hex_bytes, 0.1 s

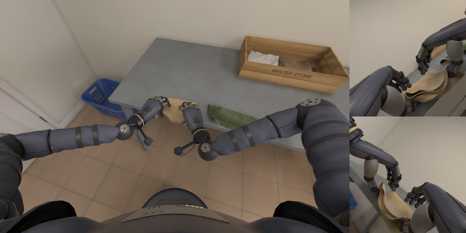R 39 522 378, -22 68 70, -21 -73 65, 43, tips 15 18 124, 21 76 126, 4 76 126, -13 76 122, -28 77 110. L -43 519 404, 47 70 54, -46 71 -53, 30, tips 15 -25 124, 21 -69 125, 4 -70 125, -13 -69 122, -28 -71 109. Base. Head 0 55. Camera 553, 0 82 57, 100 0 0

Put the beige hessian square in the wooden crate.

8008008008008008008F0800800800800800800800800800800800800800800800803810801800800800BEA800800800800800800800800800800811800800811800800800800800800
